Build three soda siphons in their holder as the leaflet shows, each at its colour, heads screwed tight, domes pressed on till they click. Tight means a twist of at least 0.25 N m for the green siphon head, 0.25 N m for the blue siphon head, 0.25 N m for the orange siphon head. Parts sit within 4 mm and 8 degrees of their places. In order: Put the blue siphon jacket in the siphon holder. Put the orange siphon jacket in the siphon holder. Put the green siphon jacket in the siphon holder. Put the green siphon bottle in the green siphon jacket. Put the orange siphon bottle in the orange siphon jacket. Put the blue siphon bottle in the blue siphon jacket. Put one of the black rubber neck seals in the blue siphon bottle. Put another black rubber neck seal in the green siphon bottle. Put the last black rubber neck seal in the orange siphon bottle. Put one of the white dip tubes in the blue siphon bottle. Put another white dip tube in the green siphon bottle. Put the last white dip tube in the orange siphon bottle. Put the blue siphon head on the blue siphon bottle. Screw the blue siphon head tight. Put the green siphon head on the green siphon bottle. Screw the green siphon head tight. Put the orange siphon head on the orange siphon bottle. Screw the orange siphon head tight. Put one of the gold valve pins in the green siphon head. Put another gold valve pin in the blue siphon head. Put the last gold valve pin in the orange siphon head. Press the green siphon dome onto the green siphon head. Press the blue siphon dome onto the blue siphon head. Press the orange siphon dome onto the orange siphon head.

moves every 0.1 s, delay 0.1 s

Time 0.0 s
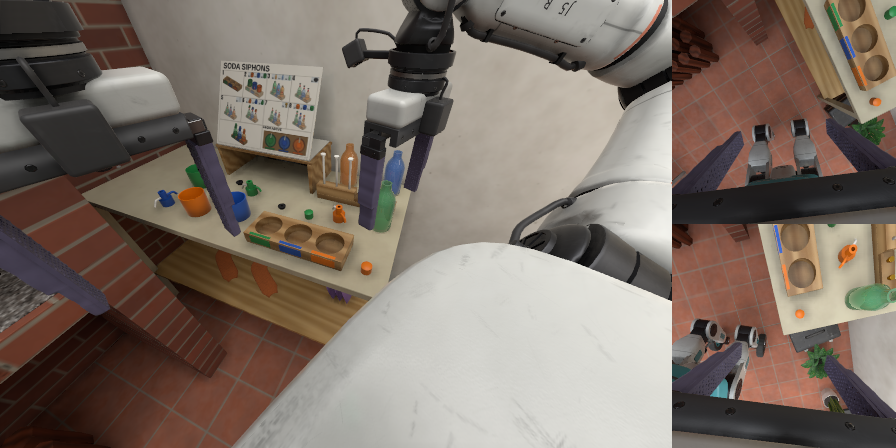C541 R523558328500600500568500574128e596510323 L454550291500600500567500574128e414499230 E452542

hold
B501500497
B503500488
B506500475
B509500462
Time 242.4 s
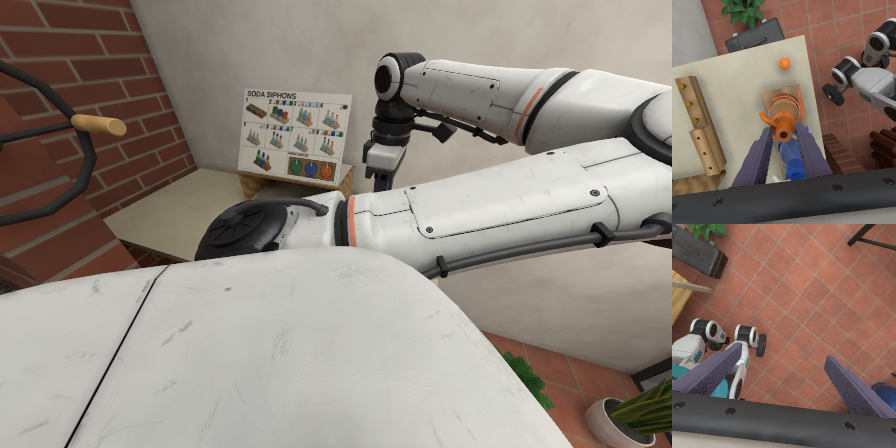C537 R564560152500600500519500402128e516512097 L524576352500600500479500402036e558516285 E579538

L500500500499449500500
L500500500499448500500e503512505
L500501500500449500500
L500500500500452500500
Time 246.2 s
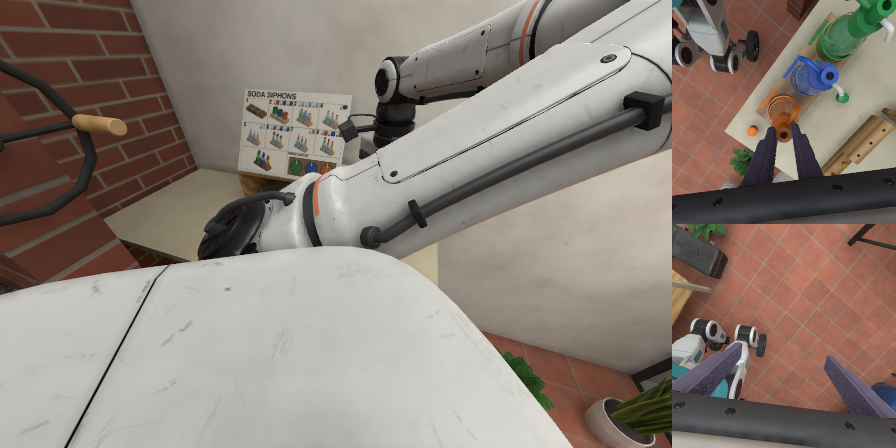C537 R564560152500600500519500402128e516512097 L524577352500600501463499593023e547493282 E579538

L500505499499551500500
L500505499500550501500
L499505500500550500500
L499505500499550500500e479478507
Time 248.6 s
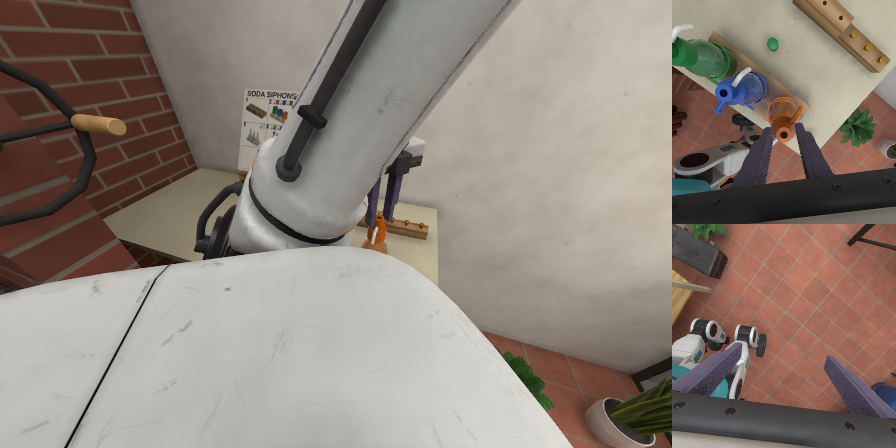C537 R564560152500600500519500402128e516511097 L524576352500600500587500550036e525472286 E579538

L500500500500452500500
L500501500500449500500
L500501500500448500500
L500500500500447500500
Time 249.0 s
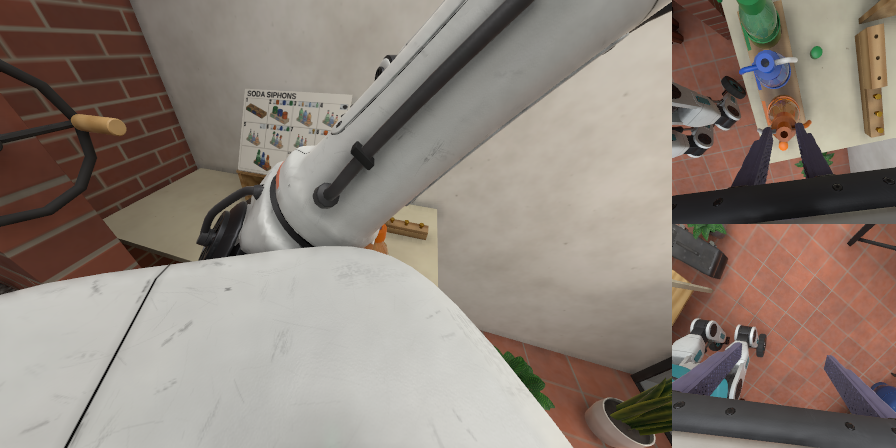C537 R564560152500600500519500402128e516511097 L524576352499600500521500598036e537482283 E579538

L500500500500447500500
L500500500500447500500
L500500500500447500500
L500500500500447500500
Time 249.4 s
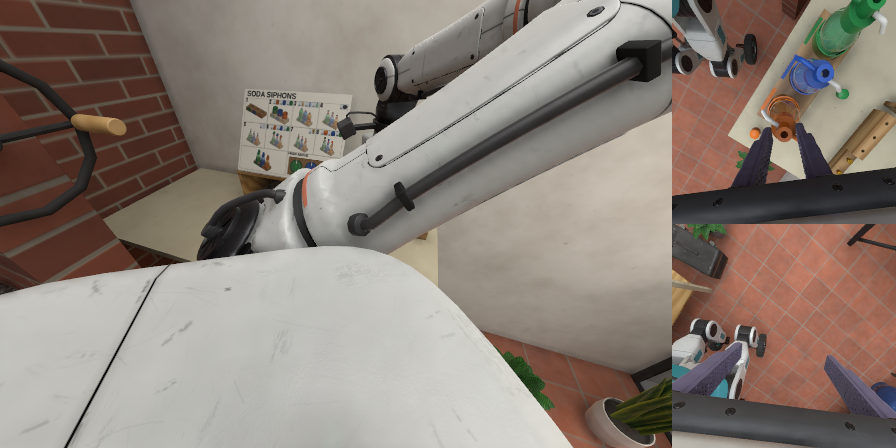C537 R564560152500600500519500402128e516511097 L524576352500600500443500582036e545491282 E579538

L500501500500447500500e512516501
L500501500500447500500
L499500500500447500500
L500500500500447500500
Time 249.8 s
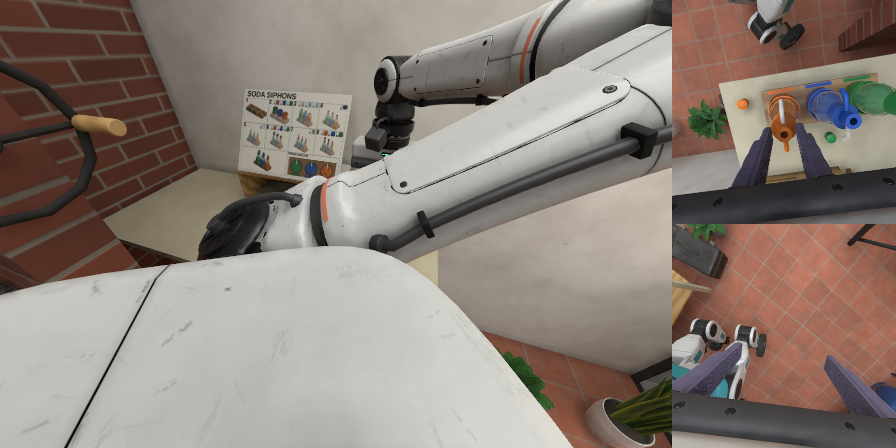C537 R564560152500600500519500402128e516512097 L524576352500600500401500514036e551499283 E579538

L500500500500447500500
L500500500500447500500e508516501
L500501500500447500500
L500501500500447500500
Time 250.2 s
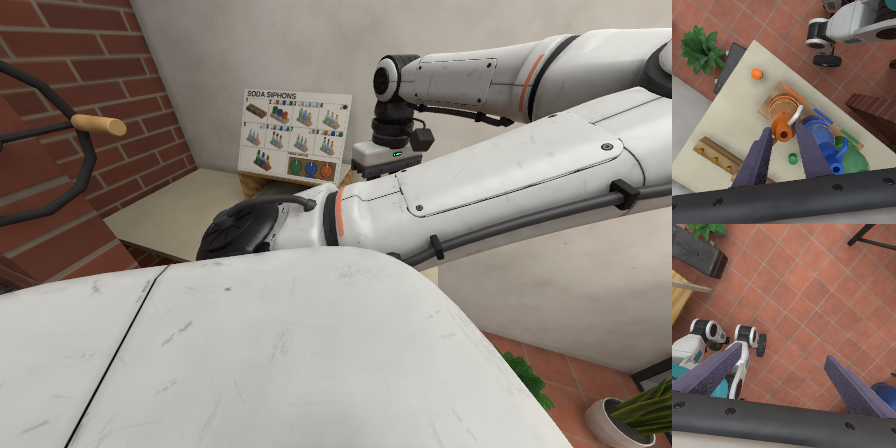C537 R564560152500600500519500402128e516512097 L524576352500600500422500438036e555507283 E579538

L500500500500447500500
L500500500500447500500e505514503
L500500500500447500500
L500500500500447500500
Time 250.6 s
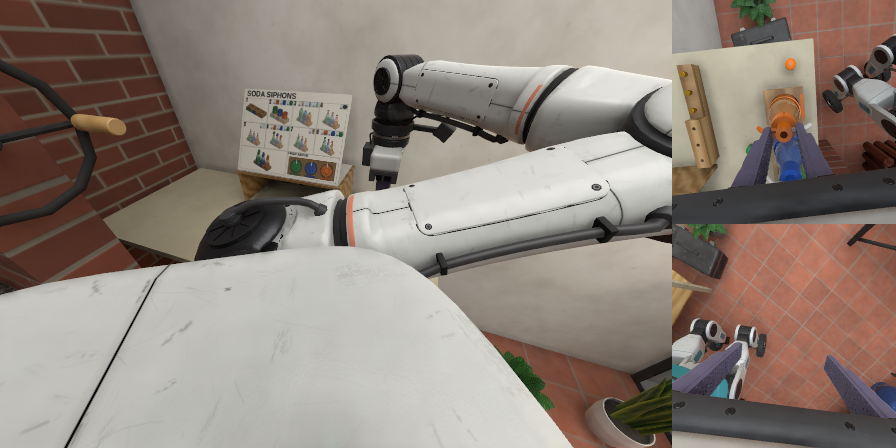C537 R564560152500600500519500402128e516511097 L524576352500600500492500400036e557514284 E579538

L500500500499447500500
L500500500499447500500e504513505
L500500500500449500500
L500501500500453500500
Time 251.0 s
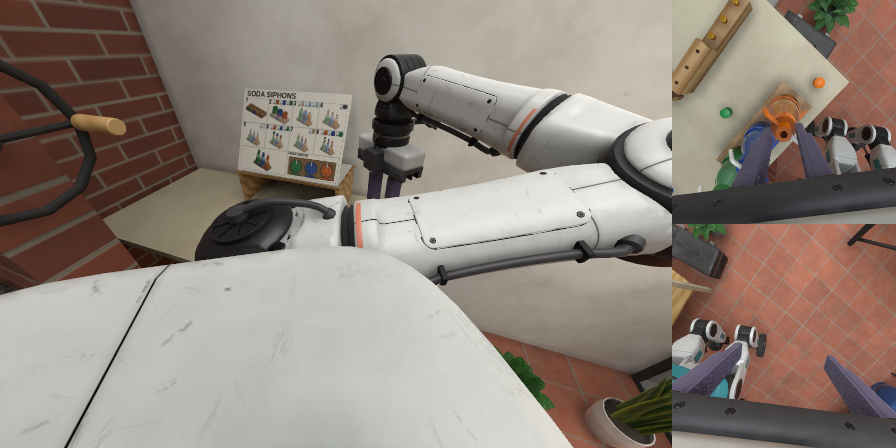C537 R564560152500600500519500402128e516511097 L524576352500600500566500425036e559521286 E579538

L500501500500461500500
L500501500500472500475
L499501500500484500500
hold
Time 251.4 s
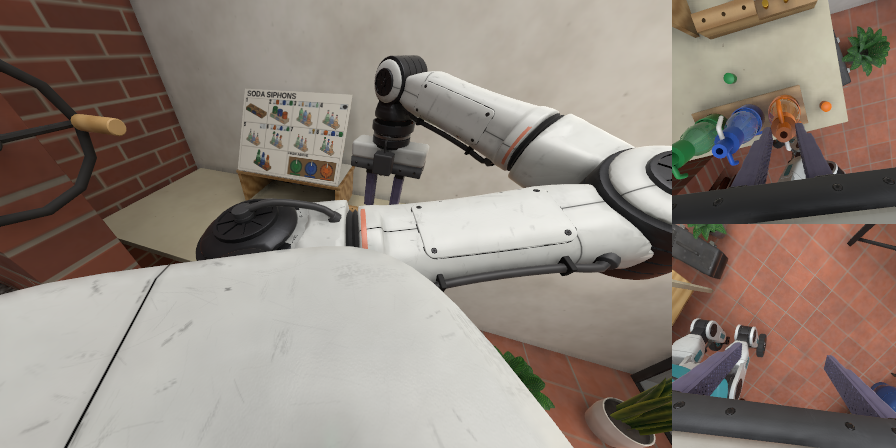C537 R564560152500600500519500402128e516512097 L524577352500600500592501461036e560525288 E579538

hold
hold
hold
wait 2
L501503500500509499500e499494498
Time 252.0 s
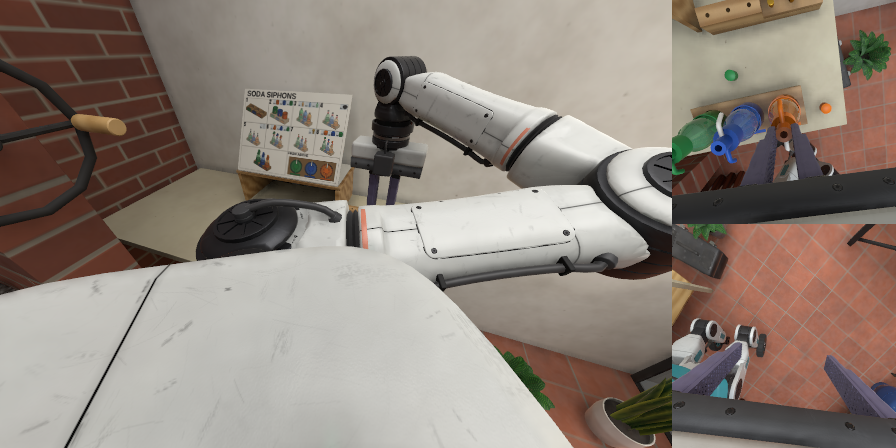C537 R564560152500600500519500402128e516511097 L524577352500600500592500461023e560525288 E579538

L501505500500520499500
L500505500500531500500
L500505500500540500500
L500505500500546500500
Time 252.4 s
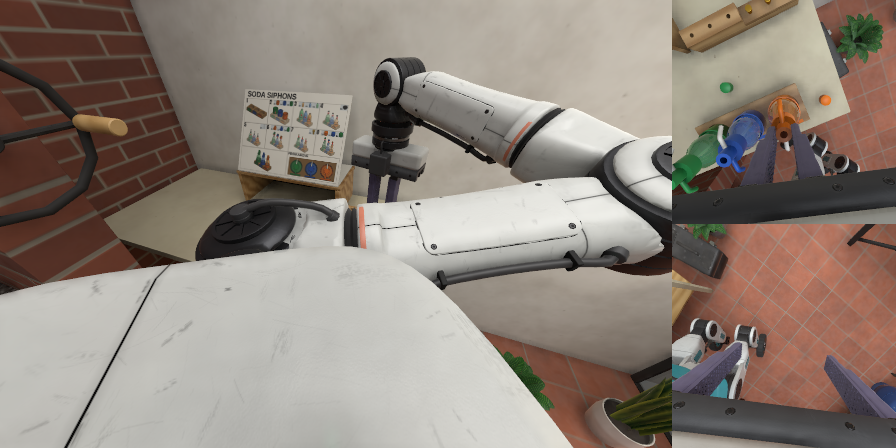C537 R564560152500600500519500402128e516512097 L524577352500600500578500437023e560523287 E579538

L500505500500549500500
L500505500500551500500e496486496
L500505500500551500500e496485496
L500505500500551500500e496487497
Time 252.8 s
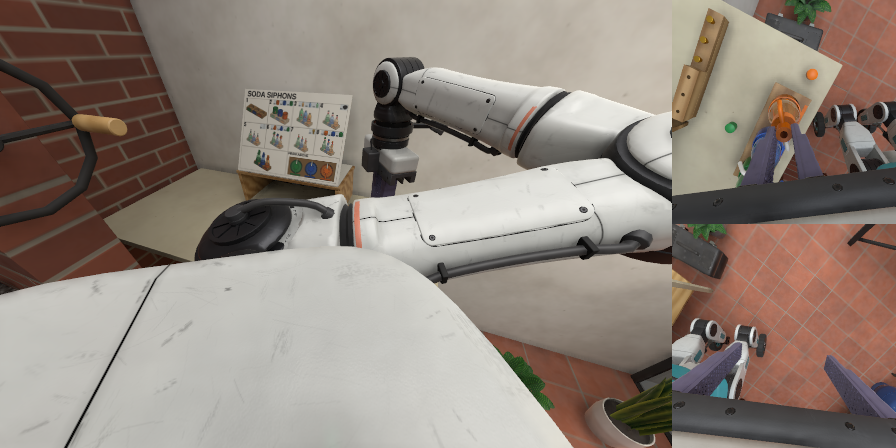C537 R564560152500600500519500402128e516512097 L524577352501600500517500401023e558517286 E579538

L500505500500551501500e495487497
L500505500500551501500
L500505500500551500500
L500505500500551500500
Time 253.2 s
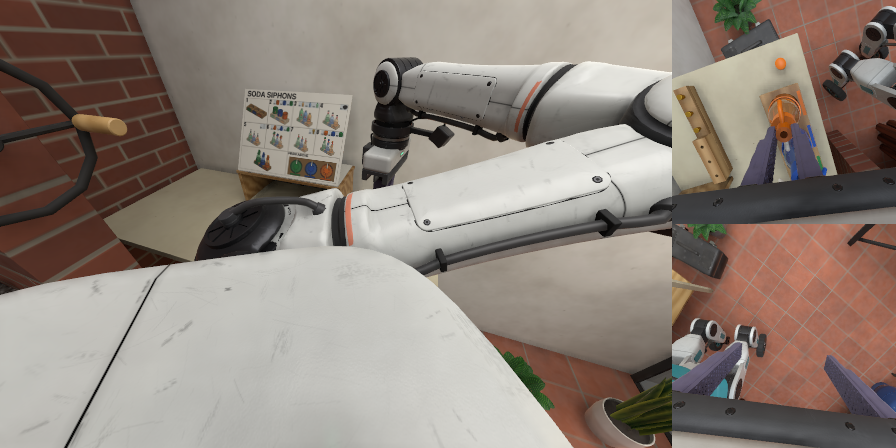C537 R564560152500600500519500402128e516512097 L524577352500600500435500424023e556509284 E579538

L500505500500551500500
L500505500500551500500e493484498
L500505500500551500500e491483498
L500505499500551500500e491484498
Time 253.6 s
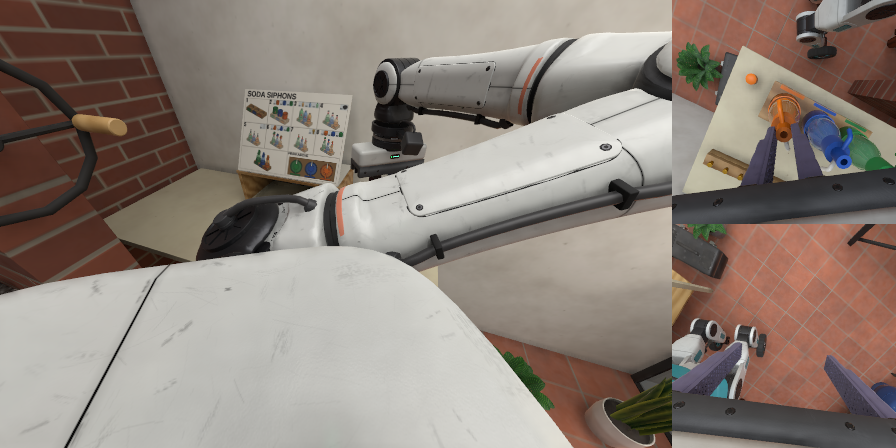C537 R564560152500600500519500402128e516512097 L524577352500600500400500490023e552502283 E579538

L500505499500551500500e491485499
L499505500499551500500e491484500
L499505500499550500500e490483501
L499505499499550500500e489483501
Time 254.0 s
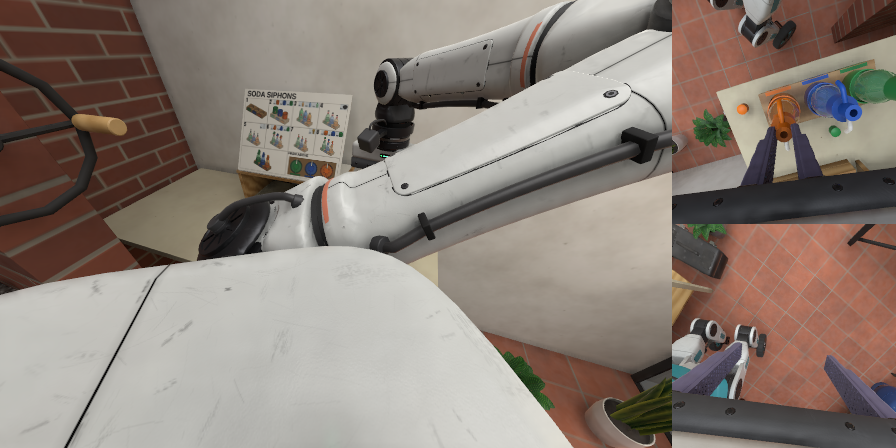C537 R564560152500600500519500402128e516511097 L524577352500600500416500555023e549497283 E579538

L499505499500551500500e488483501
L499505500499551500500e488483502
L500505500499551501500e486482503
L500505500500551501500
